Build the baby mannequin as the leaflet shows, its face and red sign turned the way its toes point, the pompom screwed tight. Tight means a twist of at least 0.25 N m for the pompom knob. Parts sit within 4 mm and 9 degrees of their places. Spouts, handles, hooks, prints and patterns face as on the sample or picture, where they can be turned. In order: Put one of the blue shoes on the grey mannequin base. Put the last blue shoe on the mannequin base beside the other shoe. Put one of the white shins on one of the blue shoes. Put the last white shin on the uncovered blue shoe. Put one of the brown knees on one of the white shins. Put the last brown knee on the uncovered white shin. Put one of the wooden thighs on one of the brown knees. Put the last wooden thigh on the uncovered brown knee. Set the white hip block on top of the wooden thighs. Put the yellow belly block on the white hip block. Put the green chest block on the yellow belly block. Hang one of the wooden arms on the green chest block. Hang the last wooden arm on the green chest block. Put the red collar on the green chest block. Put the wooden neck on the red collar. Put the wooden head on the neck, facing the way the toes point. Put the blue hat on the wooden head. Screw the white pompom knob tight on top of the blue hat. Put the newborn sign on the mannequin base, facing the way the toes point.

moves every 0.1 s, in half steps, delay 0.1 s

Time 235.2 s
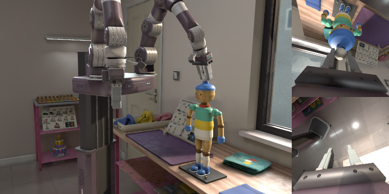C509 R472544468500600500519500402045e459430507 L575526577534591524442500581035e520426600

L501502502500540500500
L501502502500540500500
L501502502500542500500
L501504502500542500500
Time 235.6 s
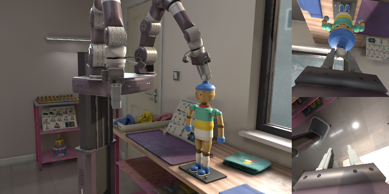C509 R472544468500600500519500402045e459430507 L575526576539591513467500594035e517424604

L501502502500540500500
L499502502501540502500
L500504500501540502500
L500504500500542500500
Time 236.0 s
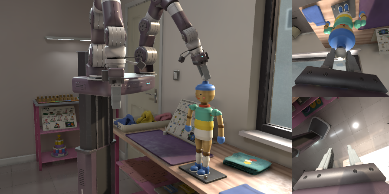C509 R472544468500600500519500402045e459430507 L575526576541591502496500600035e515423607

L499502502500542500500
L499502502500540500500
L499504502500540500500
L498504501501542502500
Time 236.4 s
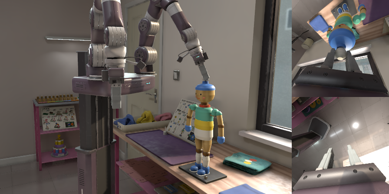C509 R472544468500600500519500402045e459430507 L575526576541591490524500597035e515422610

L498502501501542502500
L501502502500540500500
L501502502500540500500
L499504502500540500500
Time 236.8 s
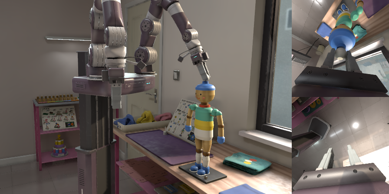C509 R472544468500600500519500402045e459430507 L575526576536591479551500586035e516421612

L499504502500542500500
L499502502500542500500
L498502501502542499500
L498504501502542499500
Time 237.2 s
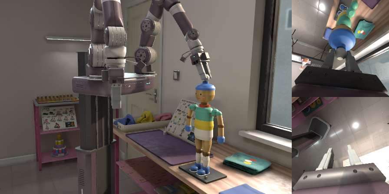C509 R472544468500600500519500402045e459430507 L575526575528591470574499568035e518422614

L498504501500542500500
L499502502500540500500
L497502503500542500500
L496502501500542500500
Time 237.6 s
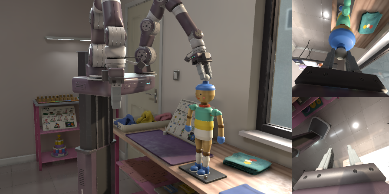C509 R472544468500600500519500402045e459430507 L574526575519591463590499544035e520423614

L498502501500540500500
L498502501500540500500
L497502503500542500500
L497502503499542498500
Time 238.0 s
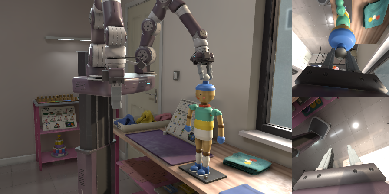C509 R472544468500600500519500402045e459430507 L574526575508591460599499516035e524424614

L496502501500542500500
L496502501500542500500
L497502503500542500500
L497502503500540500500
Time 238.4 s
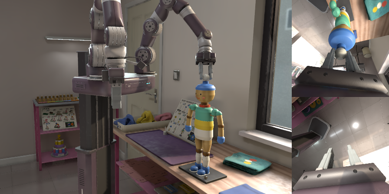C509 R472544468500600500519500402045e459430507 L573526575496591459599499487035e529426614

L499502502500532500500
L499502502500518500500
hold
hold
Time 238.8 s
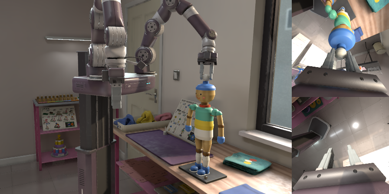C509 R473544468500600500519500402045e459430507 L573526575488591461595499469035e531427613

L499498502
hold
hold
hold
L499498502500500500513
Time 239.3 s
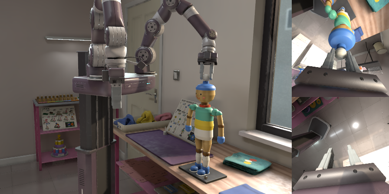C509 R473544468500600500519500402045e459430507 L574526575488591461595499469035e531427613

hold
hold
hold
L499500502501492502500
L499502502507472511500
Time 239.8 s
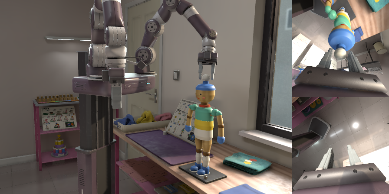C509 R473543468500600500519500402045e459430507 L574526575488591461595499469048e531428613

L498502501511446520500
L499500502518422528500
L499500504523406531500
L499500504527398530500
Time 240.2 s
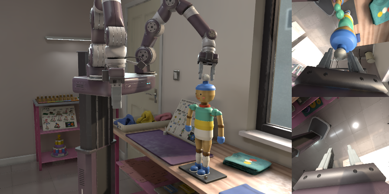C509 R473544468500600500519500402045e459430507 L574527575489593465598516512048e531427612

L499500504528396526500
L499500504527394524500
L499500504528394520500
L497500505527392516500
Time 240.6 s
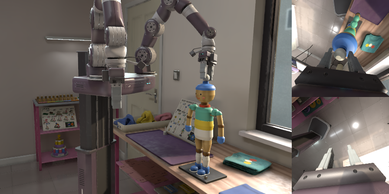C509 R473544468500600500519500402045e459430507 L574527576494597477559522578048e529427609

L497500505524392512500
L497500505523392508500
L497498505520390505500
L497498505517390502500
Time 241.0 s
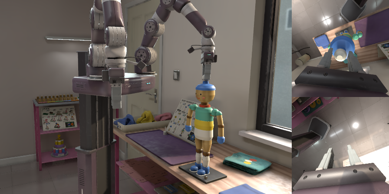C509 R473544468500600500519500402045e459430507 L574527576498600491486508599048e528427607

L497498503513390501500
L499500502508390500500
L499500502506390500500
L499498502502390501500
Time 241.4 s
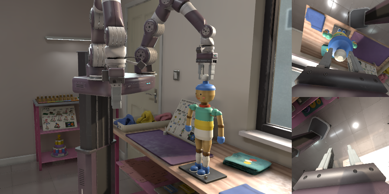C509 R472544468500600500519500402045e459430507 L574527576501600499420501560048e527427605

L499498502500388500500
L499498504499390498500
L497498503500390500500
L497498503498390501500
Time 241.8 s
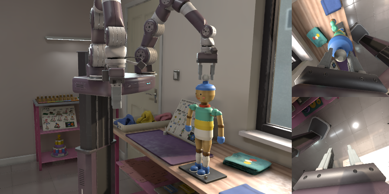C509 R473544468500600500519500402045e459430508 L574527576501600500401501486048e527427605

L499498502500400500500
L501500502500430500500
L499500502500460500460
L499498502500484500460
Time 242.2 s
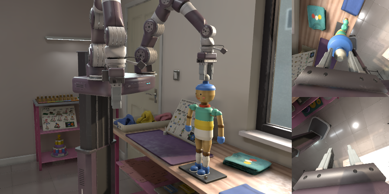C509 R473544468500600500519500402045e459430507 L574527576501600500427500431044e527427605

L497498503500496500490
L499498502499500498490
L499498502499500498490
L499498502500500500500
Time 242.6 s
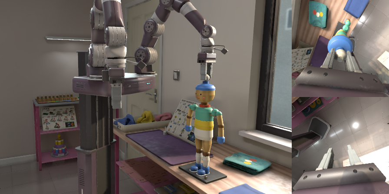C509 R473544468500600500519500402045e459430508 L574527576501600499430500428035e527427605

hold
hold
hold
hold
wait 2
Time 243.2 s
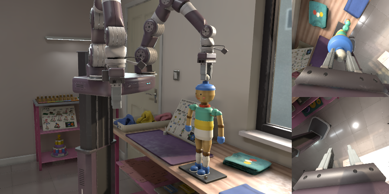C509 R472544468500600500519500402045e459430508 L574527576501600499430500428035e527427605

L497498505
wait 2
L497498505500502500500
L497498505500532500500
L499500502500572500500
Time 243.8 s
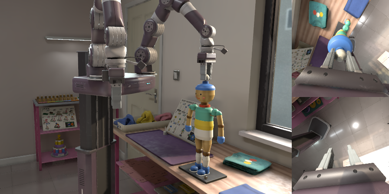C509 R473544468500600500519500402045e459430508 L573527576501600499429500430035e527427605

L499502502502600499500
L499502502502608499500
L499502502500608500500
L499502504500610500500
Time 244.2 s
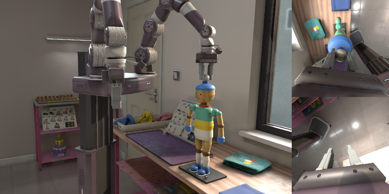C509 R472544468500600500519500402045e459430507 L573527576501600500400501493035e527427605

L499502504500608500500
L499502504500610500500
L499502502500610500500
L499502502500610500500
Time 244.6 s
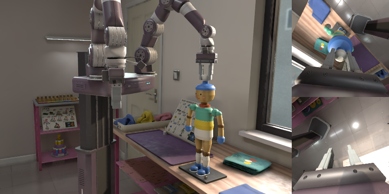C509 R472544468500600500519500402045e459430507 L573527576501600500424501565035e527427605

L499502502500608500500
L499502504500608500500
L499502504500610500500
L499502502500610500500
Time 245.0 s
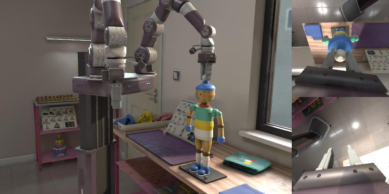C509 R472544468500600500519500402045e459430507 L574527576501600500492500600035e527427605

L499502502500608500500
L499500502500610500500
L499500502500610500500
L499502502500608500500
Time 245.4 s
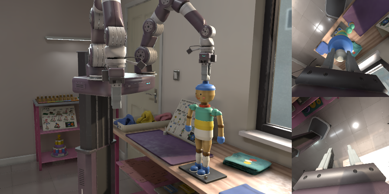C509 R472544468500600500519500402045e459430507 L574527576501600500565500576035e527427605

L497502503500608500500
L497502503500610500500
L497502503500608500500
L499502502500608500500
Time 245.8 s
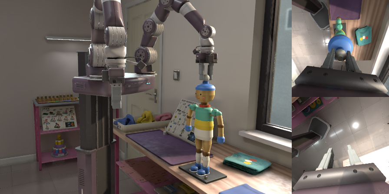C509 R472544468500600500519500402045e459430507 L573528576501600499600499509035e527427605

L499502504500610500500
L499500504500608500500
L497502503500608500500
L497502503502610499500
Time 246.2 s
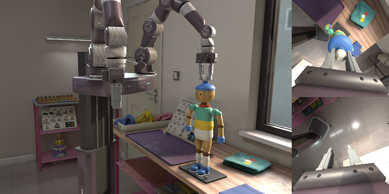C509 R473544468500600500519500402045e459430507 L574528576501600499577499436035e527427605

L497502503502610499500
L499500502500608500500
L497502505500608500500
L497502505500608500500
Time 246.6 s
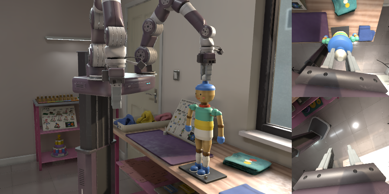C509 R473544468500600500519500402045e459430507 L574528576501600499510499400035e527427605

L497502505500578500500
L499502502500536500500
hold
hold
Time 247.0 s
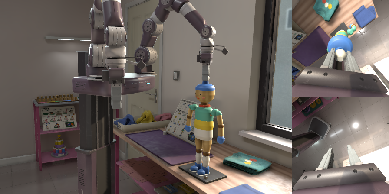C509 R472544468500600500519500402045e459430507 L574528576501600499465500406035e527427605

L499498502500500500511
hold
hold
hold
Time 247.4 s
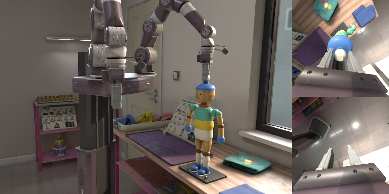C509 R473544468500600500519500402045e459430507 L574528576501600499464500407046e527428605

L499500502500498500500
L497500505500462500500
L497500505500416500500
L497500505500384500500
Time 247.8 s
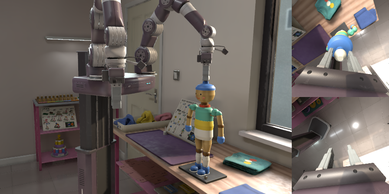C509 R473544468500600500519500402045e459430507 L573528576501600499491500400046e527428605

L499500502500376500500
L499498502500374500500
L499498502500374500500
L499498502500374500500
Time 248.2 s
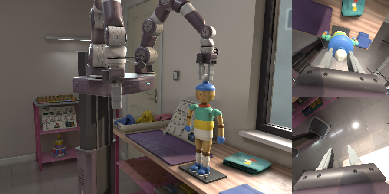C509 R473544468500600500519500402045e459430507 L573528576501600500572499431046e527428605

L499498502500376500500
L499498502498376501500
L499498502498376501500
L497498503501376502500
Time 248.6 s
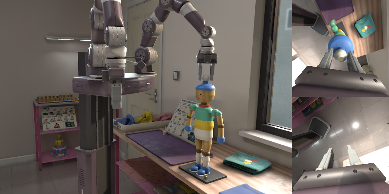C509 R473544468500600500519500402045e459430507 L574528576501600499599499513046e527428605

L497498503501376502500
L499498502500376500500
L499498502500376500500
L499498502498376501500
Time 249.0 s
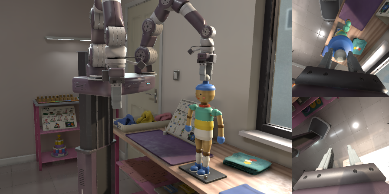C509 R473544468500600500519500402045e459430507 L573528576501600499553500585046e527428605

L499498502498374501500
L499498502500374500500
L499498502500376500500
L497500503498376501500
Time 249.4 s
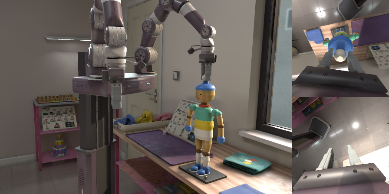C509 R473544468500600500519500402045e459430507 L574528576501600499467501594046e526428605

L497498503498376501500
L499498504501376502500
L499498504500376500500
L499500502500376500500
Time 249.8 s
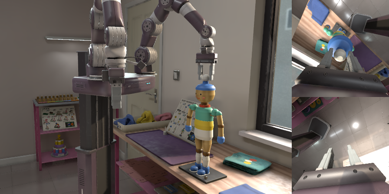C509 R473544468500600500519500402045e459430507 L574528576501600499406501534046e526428605

L499498502500374500500
L499498502498374501500
L499498502500376500500
L497498503500404500500
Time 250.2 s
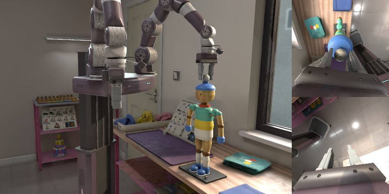C509 R473544468500600500519500402045e459430507 L574528576501600499415500448046e526428605

L497498503500440500460
L499498502500470500460
L499498502500490500490
L499498502500498500490
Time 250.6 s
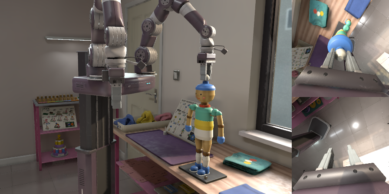C509 R473544468500600500519500402045e459430507 L573528576501600500433500426035e526428605

L499498502500502500490
hold
hold
hold
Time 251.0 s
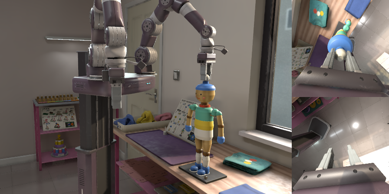C509 R473544468500600500519500402045e459430507 L573528576501600500433500426035e527428605

hold
L499498504499544498500
L499498504499588498500
L497498503500608500500
L499498502500608500500
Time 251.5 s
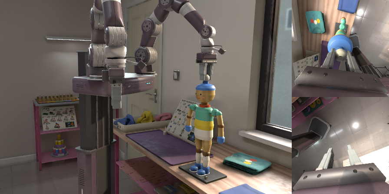C509 R473544468500600500519500402045e459430507 L573528576501600499406501467035e526428606

L499498502500610500500
L499498502500610500500
L497498503499610498500
L499498502499612498500
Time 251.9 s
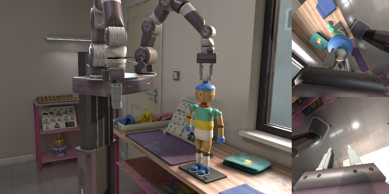C509 R473544468500600500519500402045e459430508 L573528576501600499410501544035e526428606

L499498502500610500500
L499498502500612500500
L499498502500612500500
L497498503500610500500
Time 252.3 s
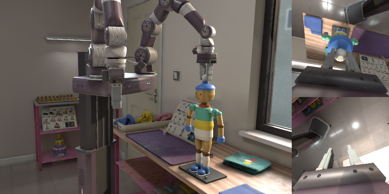C509 R473544468500600500519500402045e459430507 L574528576501600499469501595035e526428606

L497498503500610500500
L497498503500610500500
L499498502500610500500
L499498502500610500500
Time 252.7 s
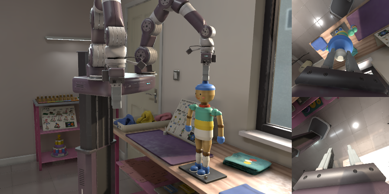C509 R473544468500600500519500402045e459430508 L574528576501600499545500589035e526428606

L497498503500612500500
L497498503500612500500
L497498503500610500500
L499498502500612500500
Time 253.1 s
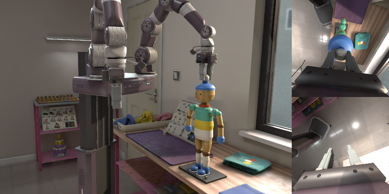C509 R473544468500600500519500402045e459430508 L574528576501600499595499531035e526428606

L499498502500610500500
L497498503500610500500
L497498503500610500500
L497498503500610500500
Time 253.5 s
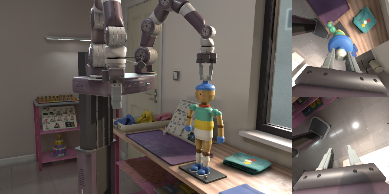C509 R473544468500600500519500402045e459430508 L573528576501600499589499454035e526428606

Re500502500 L499498502502610499500e505494497
L499498502502610499500
L499498502500612500500
L497498505500612500500
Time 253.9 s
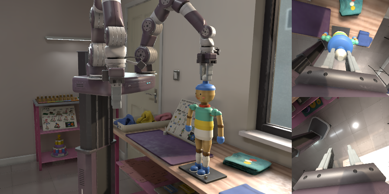C509 R473544468500600500519500402045e459430508 L574528576501600499529499404035e527427605

L497496505500604500500
L499496502500594500500
L499496502500560500500
hold
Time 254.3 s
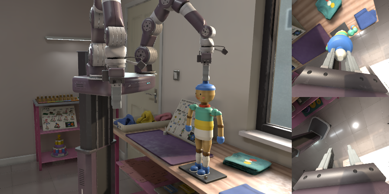C509 R473544468500600500519500402045e459430508 L573528576501600499467500406035e527427605

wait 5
L499496502
hold
hold
L499496502500500500511
hold
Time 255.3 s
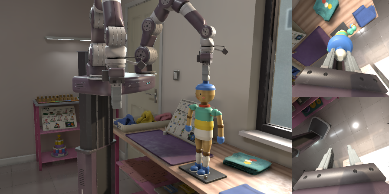C509 R473544468500600500519500402045e459430508 L573528576501600499466500406035e527427605

hold
hold
L499500502500474500500
L499500502500426500500
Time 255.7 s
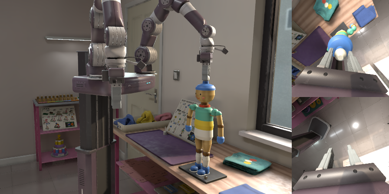C509 R472544468500600500519500402045e459430508 L573527576501600499467500406046e527427605

L499498502500390500500
L499498504500378500500
L497498505500376500500
L497498503500376500500
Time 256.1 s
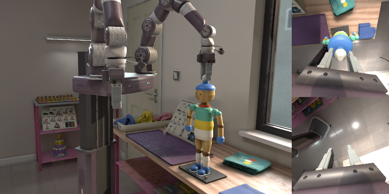C509 R473544468500600500519500402045e459430508 L574527576501600499541499409046e526427605

L499498502501376502500
L501498502499376502500
L499498502500374500500
L499498502500376500500
